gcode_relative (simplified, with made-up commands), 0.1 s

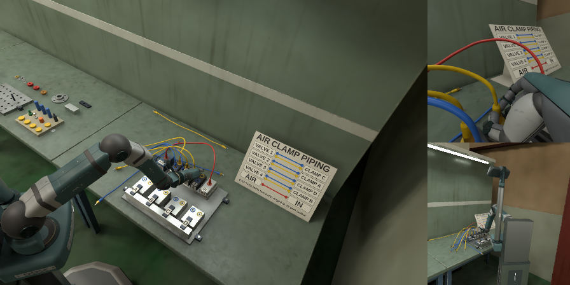R 690 295 74, 36 67 -64, 93 -32 19, 1, tips 23 35 106, 18 58 107, 6 45 63. Base. Camera 420 -563 1156, 27 66 -70, 95 -30 9

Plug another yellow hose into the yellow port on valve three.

G91 G1 X-0.1 Y0.0 Z2.0 A0.0 B0.0 C0.0 S0.3
M100 (thumb) 0.7 -7.2 5.0
M100 (index) -1.8 7.2 5.2
